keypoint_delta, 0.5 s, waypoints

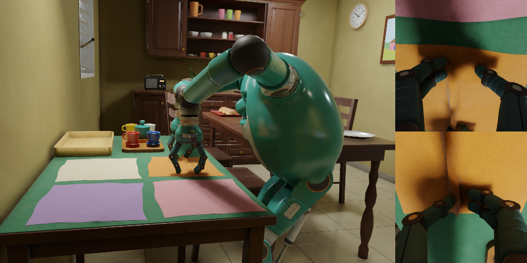R -51 308 1217, -2 100 1, -98 -1 -18, 19, tips 0 -18 144, 12 18 146, -12 18 146. L -21 308 1034, 0 100 0, -98 0 -17, 43, tips 0 30 145, 12 -30 147, -12 -30 146. Base. Camera 1105, 1 17 98, 100 -4 0

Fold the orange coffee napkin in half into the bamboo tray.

R500503500482500497519500504t500523490i500479493m500480493 L501503500516500503484500498t500491500i500508500m500508500 B500500500
